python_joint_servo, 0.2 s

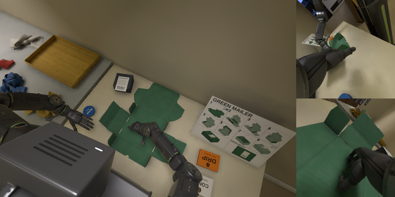R joints 34 12 -78 75 59 -43 -38, 368 90 2, 0 -1 -100, 0 100 -1, 32, tips 13 9 91, 13 70 92, 5 37 62, -8 34 56, -18 33 50. L joints 23 93 -80 105 144 -38 -125, 231 379 106, 1 -6 -100, -6 100 -6, 39, tips 64 -62 79, 20 -110 93, 3 -118 95, -14 -116 88, -33 -102 73. Torso joints 849. Base. Camera 141 -112 1036, 41 22 -89, 48 -88 1
right.servo_j([0.585, 0.209, -1.354, 1.308, 1.024, -0.756, -0.656])
right.gripper.move(0.032)
right.move_thumb(0.013, 0.009, 0.091)
right.move_index(0.013, 0.070, 0.092)
right.move_middle(0.005, 0.037, 0.062)
right.move_ring(-0.008, 0.034, 0.056)
right.move_little(-0.018, 0.033, 0.050)
left.servo_j([0.394, 1.632, -1.393, 1.837, 2.517, -0.671, -2.185])
left.gripper.move(0.039)
left.move_thumb(0.064, -0.062, 0.079)
left.move_index(0.020, -0.110, 0.093)
left.move_middle(0.003, -0.118, 0.095)
left.move_ring(-0.014, -0.116, 0.088)
left.move_little(-0.033, -0.102, 0.073)
torso.move(0.849)
base.move(0.000, 0.000, 0.000)

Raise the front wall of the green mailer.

right.servo_j([0.582, 0.198, -1.359, 1.280, 1.025, -0.751, -0.665])
right.gripper.move(0.039)
right.move_thumb(0.013, 0.007, 0.092)
right.move_index(0.011, 0.080, 0.094)
right.move_middle(0.006, 0.037, 0.062)
right.move_ring(-0.009, 0.034, 0.055)
right.move_little(-0.018, 0.033, 0.049)
left.servo_j([0.395, 1.631, -1.391, 1.834, 2.517, -0.676, -2.184])
left.gripper.move(0.081)
left.move_thumb(0.020, 0.006, 0.105)
left.move_index(0.018, -0.091, 0.103)
left.move_middle(0.003, -0.092, 0.105)
left.move_ring(-0.011, -0.095, 0.101)
left.move_little(-0.025, -0.091, 0.084)
